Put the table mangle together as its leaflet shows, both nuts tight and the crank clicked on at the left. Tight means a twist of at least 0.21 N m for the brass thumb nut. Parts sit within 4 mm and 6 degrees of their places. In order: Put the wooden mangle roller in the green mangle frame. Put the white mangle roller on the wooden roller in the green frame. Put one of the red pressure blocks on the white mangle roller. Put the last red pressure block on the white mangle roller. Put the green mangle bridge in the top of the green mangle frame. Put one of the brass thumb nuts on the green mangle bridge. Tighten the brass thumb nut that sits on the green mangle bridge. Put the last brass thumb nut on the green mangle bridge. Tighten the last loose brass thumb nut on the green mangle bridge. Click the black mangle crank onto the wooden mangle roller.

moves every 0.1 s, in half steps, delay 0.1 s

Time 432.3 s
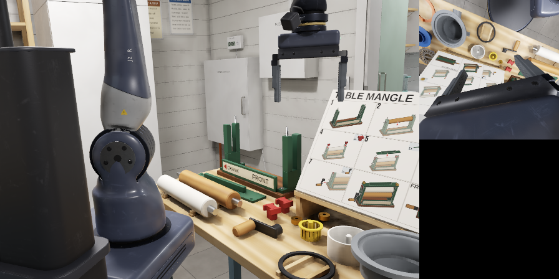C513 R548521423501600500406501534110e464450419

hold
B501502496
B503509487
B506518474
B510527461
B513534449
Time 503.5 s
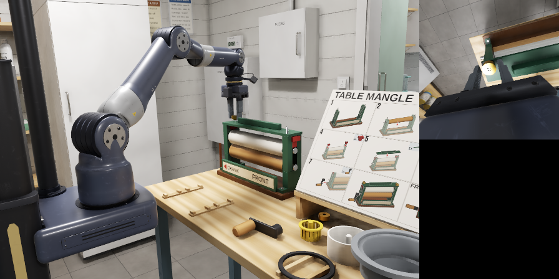C513 R521553588500600500562500421028e470483521

hold
hold
hold
R500498498502500500492
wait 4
R500500498500550500500
R500500498500600500500
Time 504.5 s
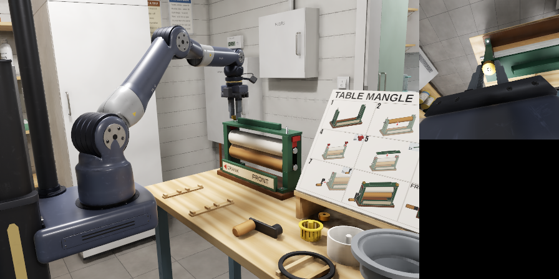C513 R521553588500600500550500413027e470483521

R500500498500618500500
R500500498500618500500
R500500498500618500500
R500500498500618500500
R500500498500620498500
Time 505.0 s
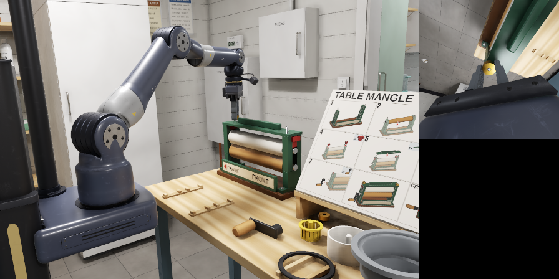C513 R521553588500600500445500417027e470483521

R500500498500620500500
R500500498500618500500
R500500498500618500500
R500500498500618500500
R500500498500616500500
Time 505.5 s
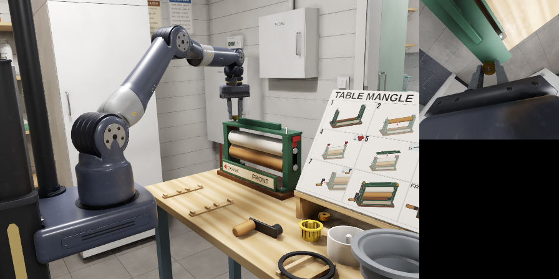C513 R521554588500600501400500502027e470483521

R500500498500618500500
R500500498500620500500
R500500498500618500500
R500500498500618500500
R500500498500618500500
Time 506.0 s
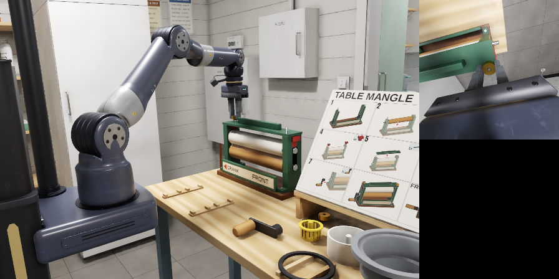C513 R521554588500600501458500591027e470483521

R500500498500618500500
R500500498500618500500
R500500498500616500500
R500500498500618500500
R500500498500618500500
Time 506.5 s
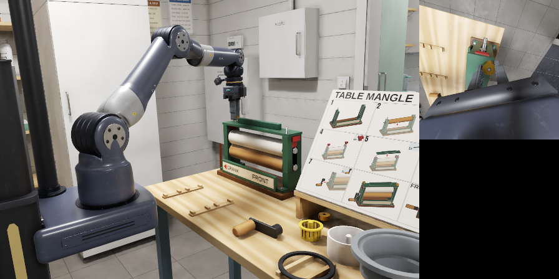C513 R521554588501600501571499571027e470483521

R500500498500620500500
R500500498500618500500
R500500498500618500500
R499500496500610500500
R499500496500568500500
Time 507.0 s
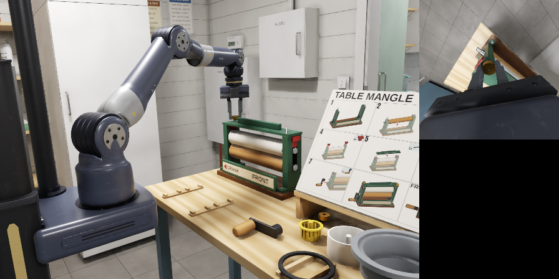C513 R521554588501600500598499479027e470483521

R500500498500524500500
hold
hold
R500500498500492500514
R500500498500480500511
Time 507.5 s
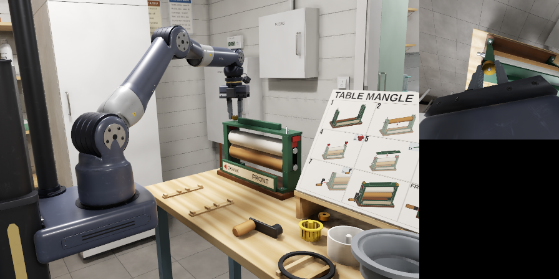C513 R521554588501600500592499460027e470483521

R499500496500442500500
R499496496500404500500
R499496496500384500500
R500498498500382500500
R500498498500384502500
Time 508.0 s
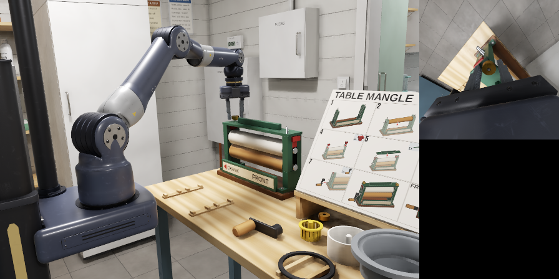C513 R521554588501600500590499543038e470483521

R500496498500382502500
R499498496502380500500
R497498496502384500500
R497498496500382500500
R500498498500382500500
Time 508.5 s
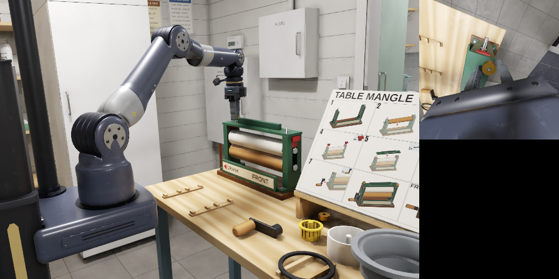C513 R521554588501600501513499599038e470483521

R500498498500384500500
R500498498500382500500
R499498496500382500500
R499498496500382500500
R500498498500380500500
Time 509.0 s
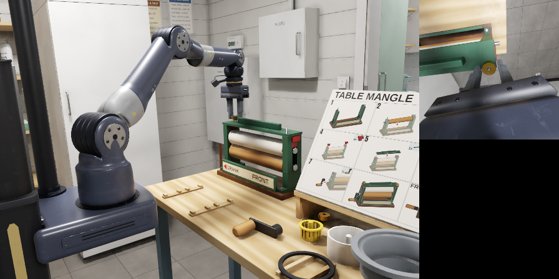C513 R521554588500600501411500546038e470483521

R500498498500382500500
R500498498500382500500
R499496496500384500500
R497498496500382500500
R497498496502382500500
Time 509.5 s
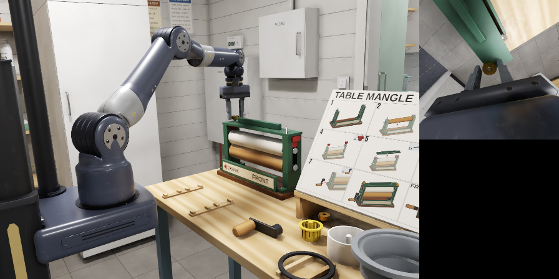C513 R521554588500600500413500450038e470483521

R500498498502382500500
R500498498500382500500
R500498498500382500500
R499498496500382500500
R499496496500384500500
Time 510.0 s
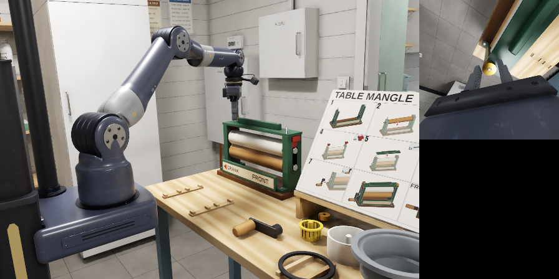C513 R521554588500600500517500401038e470483521

R500498498500392500483
R500498498502438500500
R499498496502494500500
R499496496500552500500
R499498496500596500500
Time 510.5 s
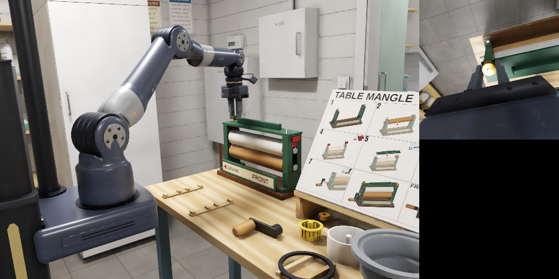C513 R521554588500600500548500412029e470483521

R497498496500616500492
R497498496500618500500
R498498498500618500500
R498498498500618500500
R498498498500618500500
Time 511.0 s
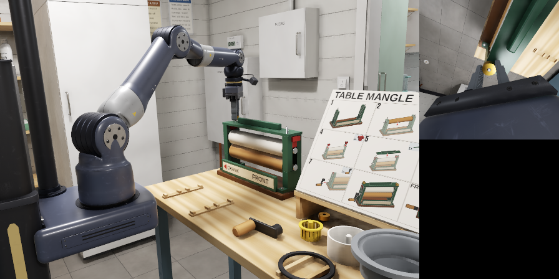C513 R521554588501600500453501412028e470483521

R500498498500618500500
R500498498500618500500
R500498498500618500500
R500498498500618500500
R500498498502618500500
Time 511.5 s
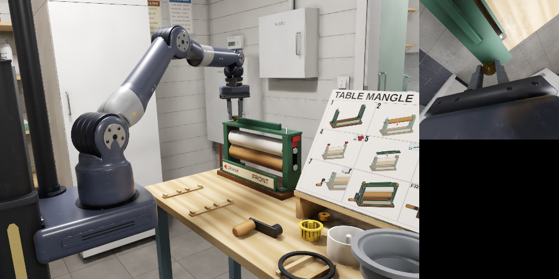C513 R521554588500600500401500514028e470483521

R500498500502616500500
R500498498500618500500
R500498498500618500500
R500498498500618500500
R500498498500616500500
